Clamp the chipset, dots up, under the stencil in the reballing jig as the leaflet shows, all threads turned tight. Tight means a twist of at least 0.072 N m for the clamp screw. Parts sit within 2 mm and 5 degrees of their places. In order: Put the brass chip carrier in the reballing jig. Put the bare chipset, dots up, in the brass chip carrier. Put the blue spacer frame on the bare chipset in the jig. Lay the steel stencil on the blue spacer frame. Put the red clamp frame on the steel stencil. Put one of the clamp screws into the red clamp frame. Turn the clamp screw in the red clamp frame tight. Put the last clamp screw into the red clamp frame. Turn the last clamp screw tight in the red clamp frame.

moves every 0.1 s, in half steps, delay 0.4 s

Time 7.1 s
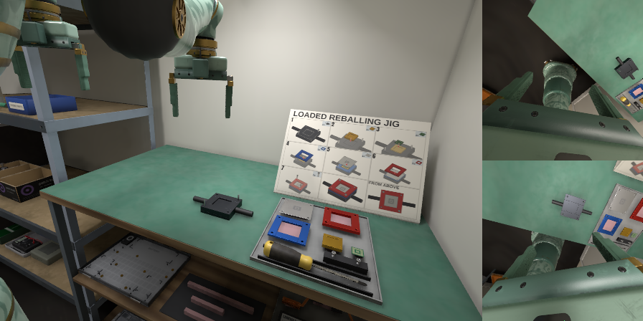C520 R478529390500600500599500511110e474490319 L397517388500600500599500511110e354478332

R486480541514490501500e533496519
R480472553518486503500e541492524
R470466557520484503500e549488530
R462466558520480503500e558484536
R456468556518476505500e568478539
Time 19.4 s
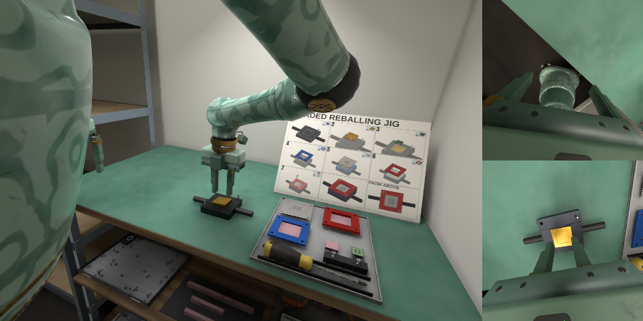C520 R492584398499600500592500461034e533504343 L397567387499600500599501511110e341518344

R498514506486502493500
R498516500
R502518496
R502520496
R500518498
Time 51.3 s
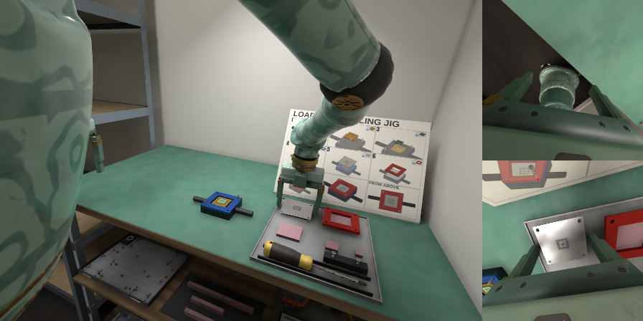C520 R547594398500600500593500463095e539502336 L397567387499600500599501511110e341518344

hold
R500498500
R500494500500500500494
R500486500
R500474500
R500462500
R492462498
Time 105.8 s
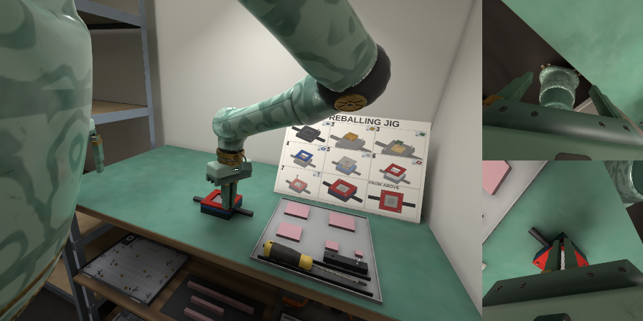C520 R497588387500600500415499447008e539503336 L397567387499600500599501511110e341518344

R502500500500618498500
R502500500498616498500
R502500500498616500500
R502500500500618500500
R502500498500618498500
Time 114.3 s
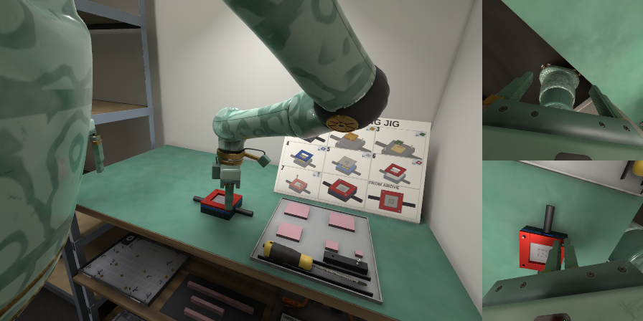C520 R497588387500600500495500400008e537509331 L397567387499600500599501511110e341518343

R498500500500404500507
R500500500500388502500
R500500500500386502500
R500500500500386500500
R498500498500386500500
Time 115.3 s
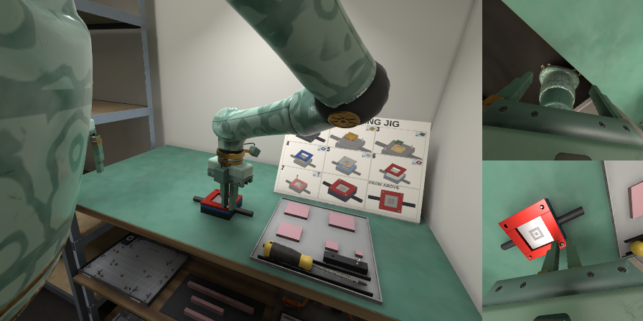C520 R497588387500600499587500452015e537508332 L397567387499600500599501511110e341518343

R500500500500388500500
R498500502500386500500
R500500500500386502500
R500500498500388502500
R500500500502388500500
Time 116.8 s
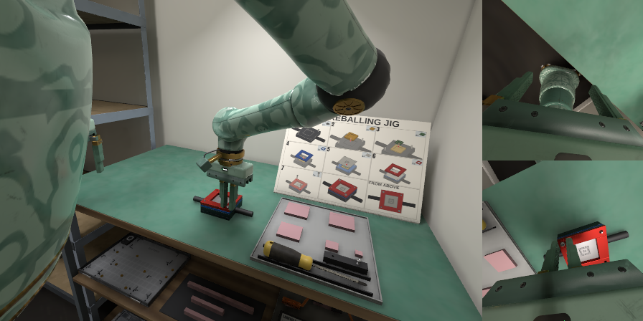C520 R497588387500600499408500540015e538504335 L397567387499600500599501511110e341518344

R500500500500508500485
R500500500500548500500
R500500500500592500500
R500500500500610500500
R500500498500614500500
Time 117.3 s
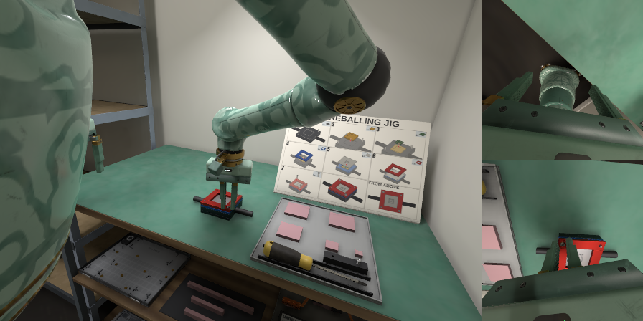C520 R497588387500600500401500512015e538504336 L397567387499600500599501511110e341518344

R500500498498614498500
R502500500498614498500
R502500500500614500500
R500500498500614500500
R500500498498616500500
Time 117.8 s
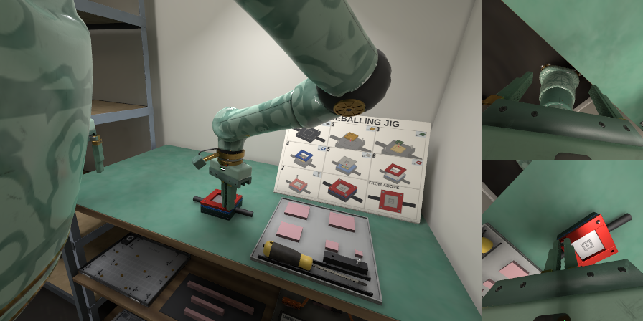C520 R497588387500600500438500578008e538504335 L397567387499600500599501511110e341518344

R500500498498614500500
R500500500500614498500
R500500500500612498500
R500500500500614500500
R500500500500616500500
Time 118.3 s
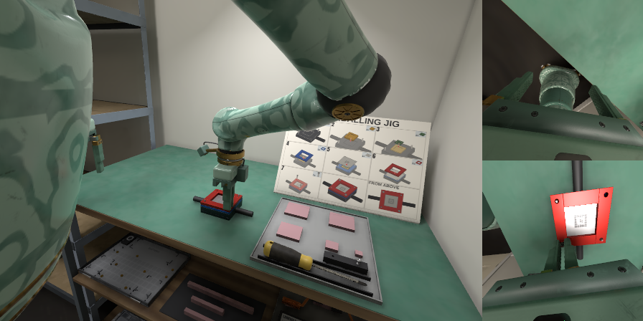C520 R497588387500600500540500592008e538506334 L397567387499600500599501511110e341518344

R500500500500614500500
R502500500500614500500
R502500500500614500500
R502500500498614500500
R502500498498614500500
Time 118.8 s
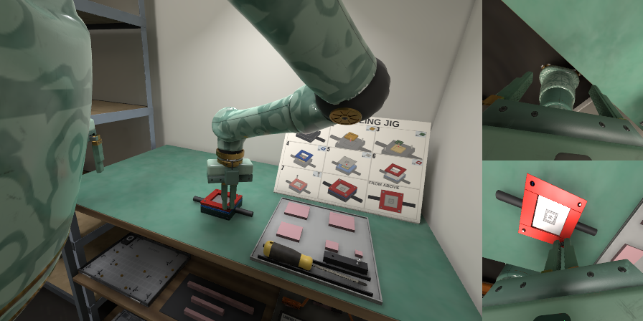C520 R497588387500600500600500508008e537507333 L397567387499600500599501511110e341518343

R500500498500614500500
R500500498500614498500
R500500498500606498500
R500500500500566500500
R500500500500524500500
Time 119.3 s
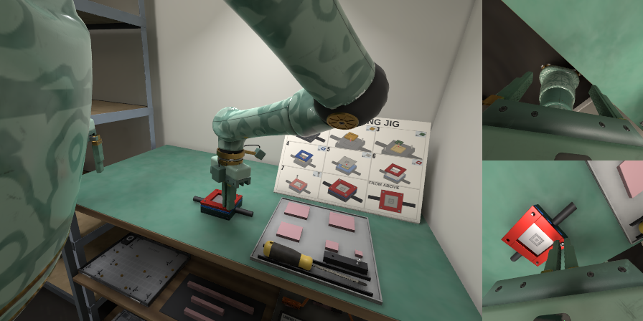C520 R497588387500600499554500416008e537509332 L397567387499600500599501511110e341518343

hold
hold
R500500498500500500512
hold
hold
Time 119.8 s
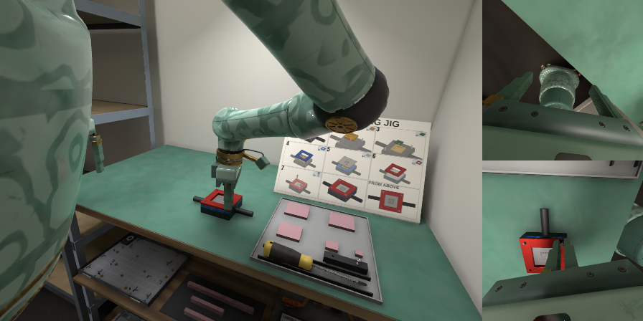C520 R497588387500600500485500401008e537510331 L397567387499600500599501511110e341518343

R500500500
R500498500
R500486500
R502474498500496500500
R514480491500480500500
R527492483500462500500
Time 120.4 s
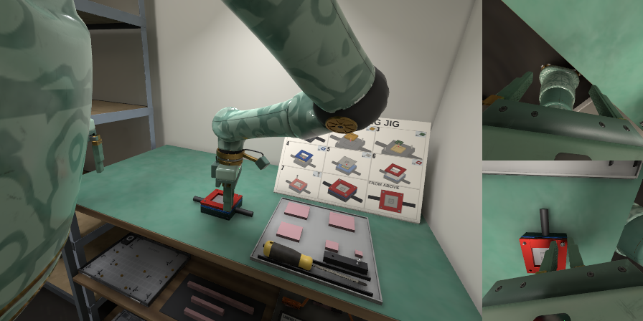C520 R497588387500600500485500401020e537510331 L397567387499600500599501511110e341518343

R547500470500438500500
R560500461500418502500
R572500453500410502500
R582500449500406500500
R586500446500404500500
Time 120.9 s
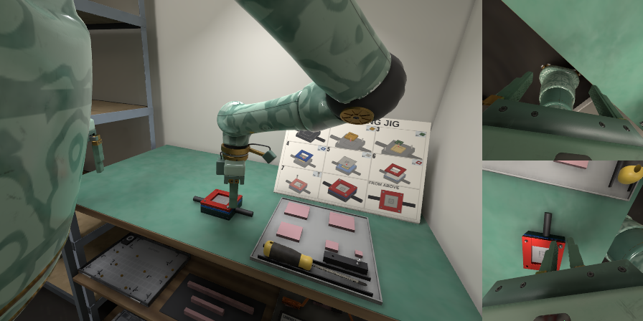C520 R501585384500600500506500400020e540506330 L397567387499600500599501511110e341518344

R586500446500406500500
R588498444500404500500
R584498446500406502500
R584500446500406502500
R586500446500406500500
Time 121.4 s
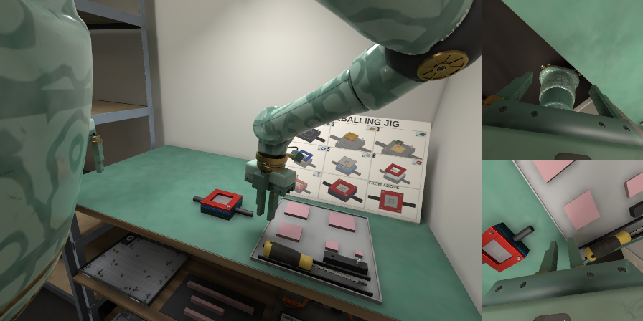C520 R523585371500600500580500440020e551491319 L397567387499600500599501511110e341518343

R586500446500406500500
R584500446500406500500
R576500451500406500500
R566498457500410500500
R551500468500428500500
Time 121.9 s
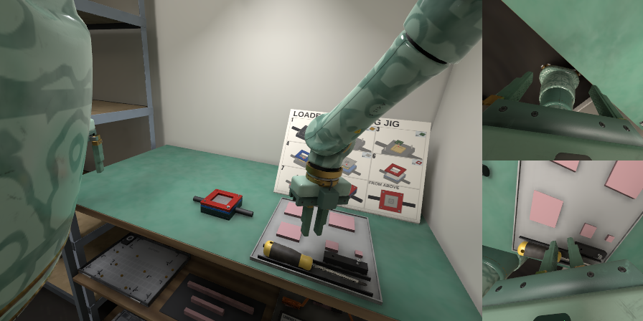C520 R547585357499600500597500524020e556474314 L397567387499600500599501511110e341518343

R535502477500448500500
R519502487500470500500
hold
hold
hold
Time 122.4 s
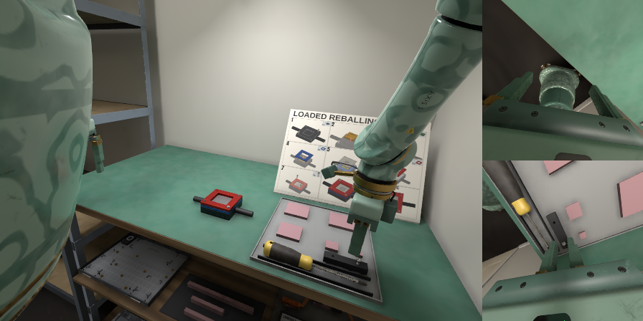C520 R565585346500600500553501585020e557466313 L397567387499600500599501511110e341518343

hold
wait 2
R500504500
R500508498502500500500
R498516498
R498522498
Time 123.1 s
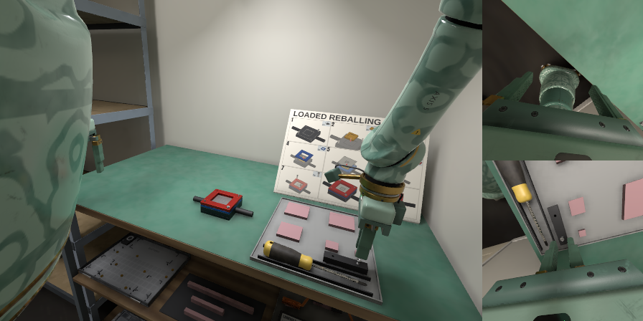C520 R566585345500600500545500589020e557466313 L397567387499600500599501511110e341518344

R500520500
R500514500
R500508500
hold
hold
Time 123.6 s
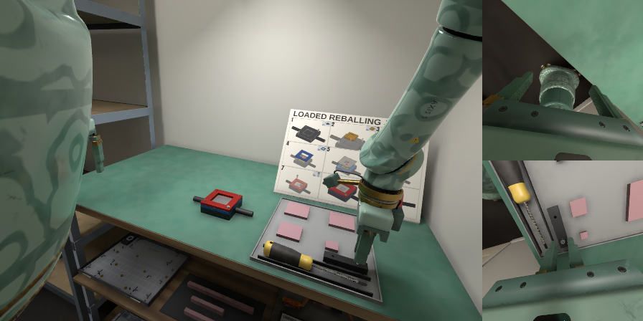C520 R566589345500600500545500589020e557470312 L397567387499600500599501511110e341518344

hold
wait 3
R500498498500500500480
hold
R500500500
hold
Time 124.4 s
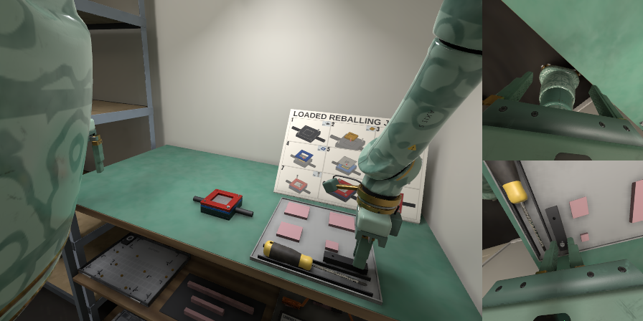C520 R566591345500600500545500589020e557472312 L397567387499600500599501511110e341518344

R500494500
R500484500
R500470500
R498458500
R492458504500492500500
R481466515500478500500
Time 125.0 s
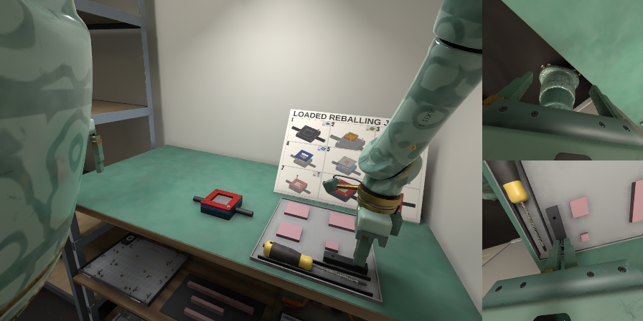C520 R566590345500600500545500589008e557471312 L397567387499600500599501511110e341518344

R467478527500462500500
R454490540500446500500
R440498551500436502500
R430498559500432500500
R425498565502430500500
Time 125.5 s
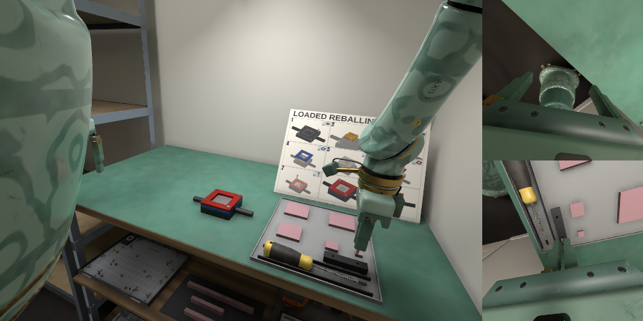C520 R565582346500600500541499591008e557462313 L397567387499600500599501511110e341518343

R425500565502430500500
R425500565502430500500
R425498565502430500500
R423498565502432500500
R423500565502432500500
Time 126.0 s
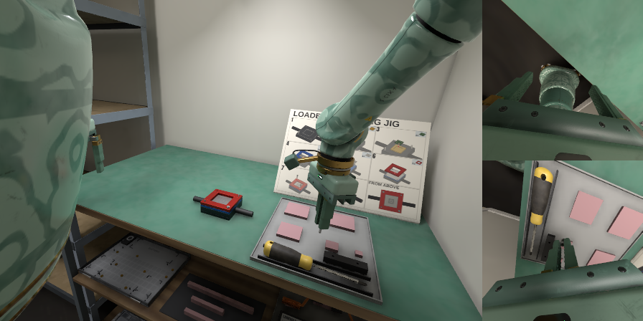C520 R547580360500600500479500598008e556470314 L397567387499600500599501511110e341518344

R423498565500430500500
R425498565500430500500
R425500565502432500500
R423500563502432500500
R423500563502430500500
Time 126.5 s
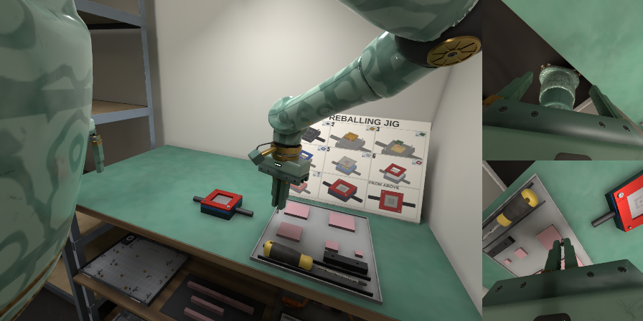C520 R526580378500600500423500564008e551490320 L397567387499600500599501511110e341518344

R425498565502430500500
R426498561502430500500
R434498555502432500500
R446500542502442500500
R461504532502454500500
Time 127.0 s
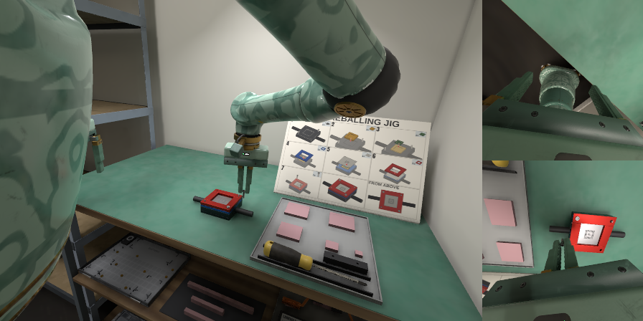C520 R507580394500600500400500509008e538505334 L397567387499600500599501511110e341518344

R477504519500470500500
R490502508
hold
hold
R500498498
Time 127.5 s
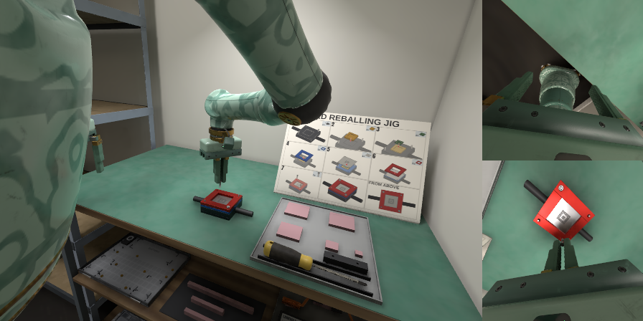C520 R489580409500600500415500447008e524511347 L397567387499600500599501511110e341518343

hold
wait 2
R500502498500492500500
R498504498500482500500
R498504500500480500500
R498504500500482500500
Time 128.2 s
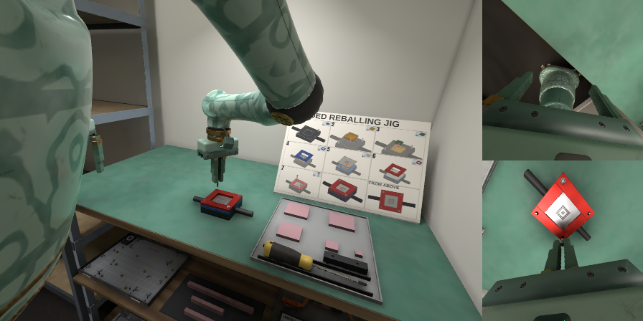C520 R487580411500600500418500443008e522511348 L397567387499600500599501511110e341518344

R498506500
R500510498
R500512498
R500512500
hold
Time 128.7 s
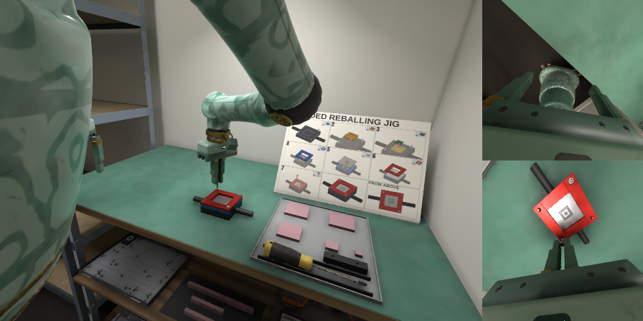C520 R487581410500600500426500432008e522511348 L397567387499600500599501511110e341518344

hold
hold
R500508498
R500516498
R500516500
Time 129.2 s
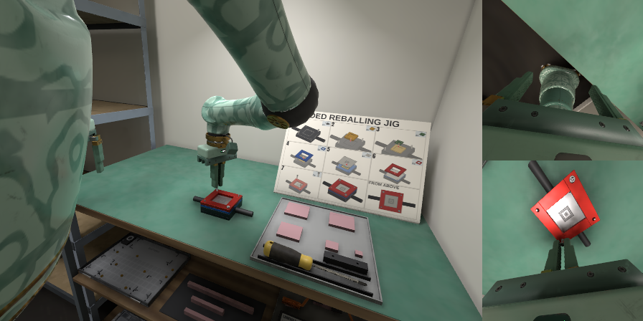C520 R487584411500600500427500432008e520513348 L397567387499600500599501511110e341518344

R500512500
R500506498
hold
hold
R500502498500548500500
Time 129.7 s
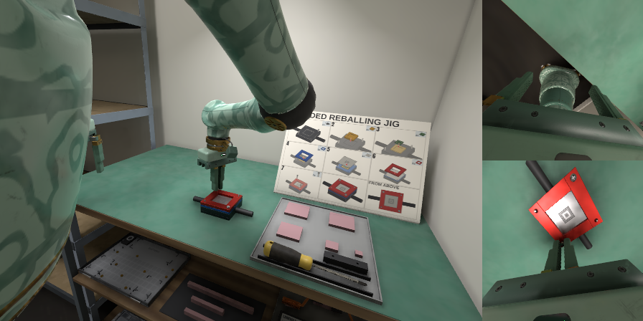C520 R487587411500600500427500432008e519513348 L397567387499600500599501511110e341518344

R500502498500598500500
R500502498500616500500
R500502498498618500500
R500502498498618500500
R500502498500620500500
R500502498500620500500
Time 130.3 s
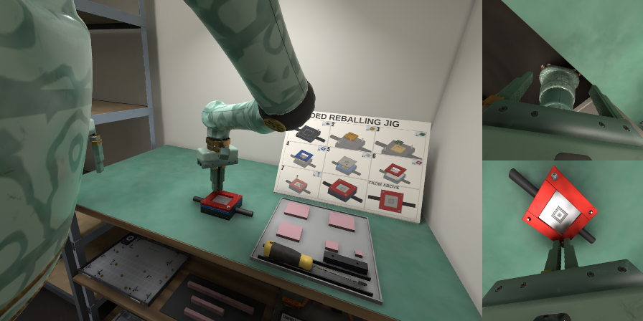C520 R487587411500600500408500462008e519514348 L397567387499600500599501511110e341518343

R500502498498618500500
R500502498498618500500
R500502498498620500500
R500502498498618500500
R500502498498618500500
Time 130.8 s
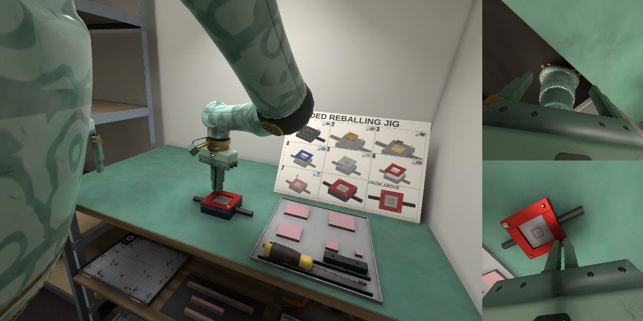C520 R487587411500600501418499557008e518516347 L397567387499600500599501511110e341518343

R500502498500620500500
R500502500500618500500
R500502500498618500500
R500502500498620500500
R500502500500618500500
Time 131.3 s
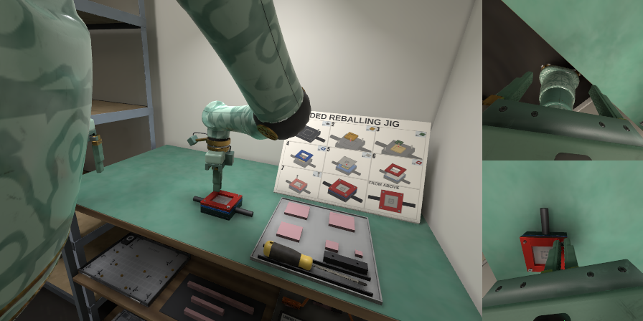C520 R487587410500600500526500597008e517517346 L397567387499600500599501511110e341518343

R500502500500618500500
R502502500500618500500
R502502500500620500500
R502502500500620500500
R502502500500618500500
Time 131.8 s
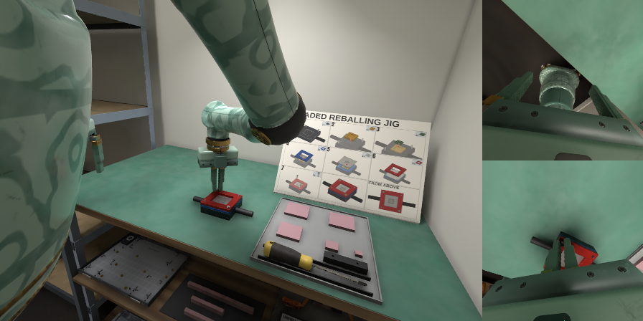C520 R487587410500600500598500519008e515520345 L397567387499600500599501511110e341518343

R502502500500618500500
R502502500500620500500
R502502500500620500500
R502502500500610500500
R504502500500570500500
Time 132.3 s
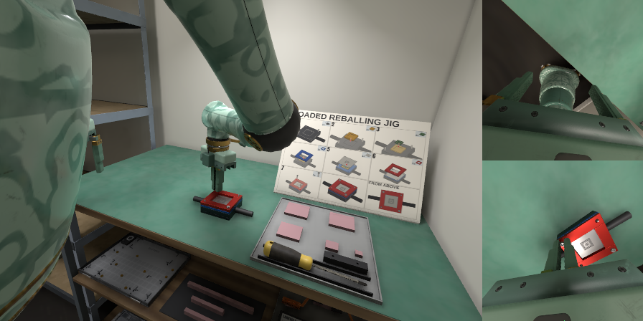C520 R487588410500600500561500421008e513522343 L397567387499600500599501511110e341518343

hold
hold
hold
R502500500500452498510
R502500500500402498507
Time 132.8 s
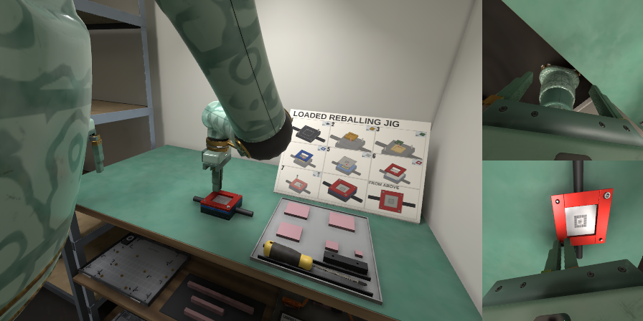C520 R487588411499600500472500404008e510525342 L397567387499600500599501511110e341518344

R502500500500384500500
R500498498500382500500
R500498498502380500500
R500498500500382500500
R500498500500384500500
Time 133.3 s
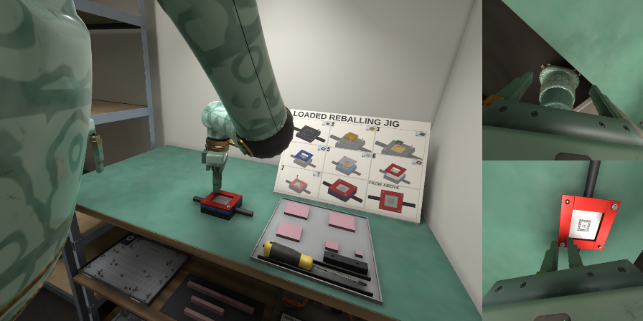C520 R487588410500600500492500400018e511524342 L397567387499600500599501511110e341518343

R500500500500382500500
R500500498500380500500
R500498498500382500500
R498498500500384502500
R500498500500382500500
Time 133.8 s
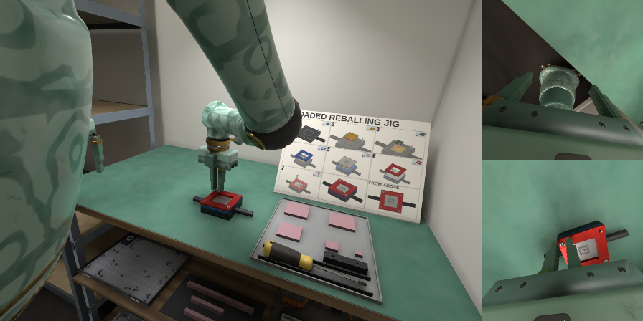C520 R487588411500600500591500459015e514521344 L397567387499600500599501511110e341518344

R500498500502382500500
R500498500502382500500
R500498500500380500500
R500500498500382500500
R500500498500382500500
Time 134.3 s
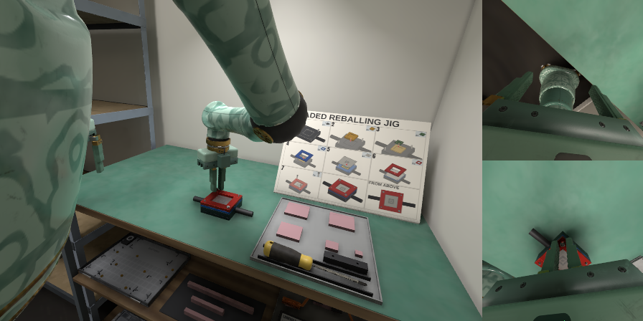C520 R487588410500600500576500565015e516518346 L397567387499600500599501511110e341518344

R500498500500382500500
R500498500502382502500
R500500498502382502500
R500500498500382500500
R500498500500382500500
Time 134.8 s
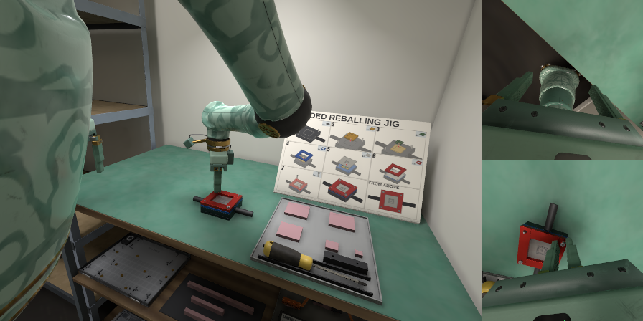C520 R487588410500600500475500597015e518516347 L397567387499600500599501511110e341518344

R498498500502382500500
R500498500502382500500
R500498498500382500500
R500498500500388500500
R500500500500432502500
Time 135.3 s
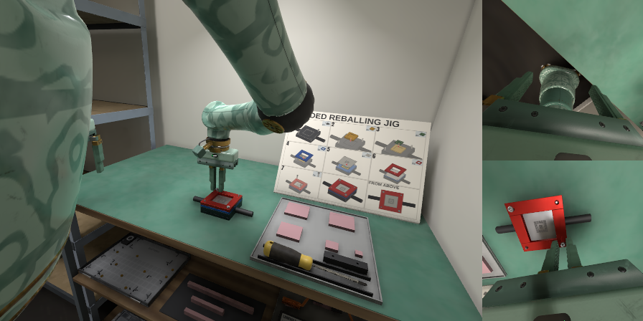C520 R487588410500600500405500531015e519514348 L397567387499600500599501511110e341518344

hold
R500498498500498500500
hold
R500500500500508500485
R500500500500550500500
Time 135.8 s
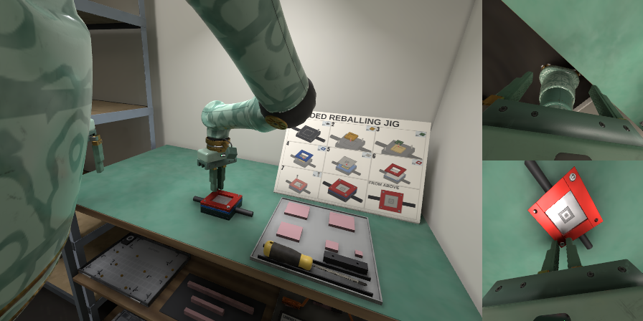C520 R487587411500600500428500430015e520513349 L397567387499600500599501511110e341518344

R500498500500594500500
R500498500500614500500
R500498500500616500500
R500498500500618500500
R500498500498618500500
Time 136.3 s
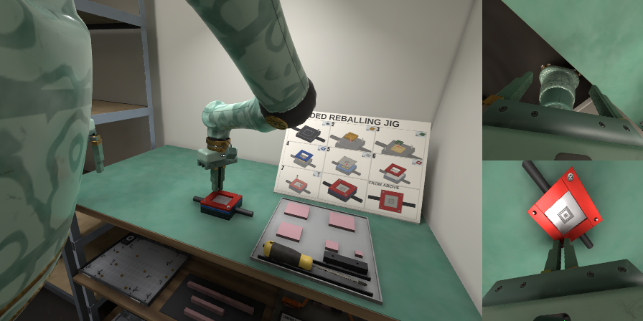C520 R487587410500600500419500442008e520513348 L397567387499600500599501511110e341518344

R500498500498616500500
R500498500500618498500
R500498500500616498500
R500498500498618500500
R500498500498618500500e492512494
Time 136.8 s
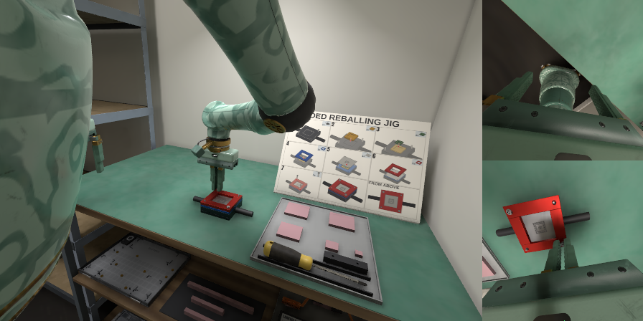C520 R487587410499600500411499546008e519514348 L397567387499600500599501511110e341518344

R500498500500618500500
R500498500500616500500
R500498498500618500500
R500498498498618500500
R500498498498616500500
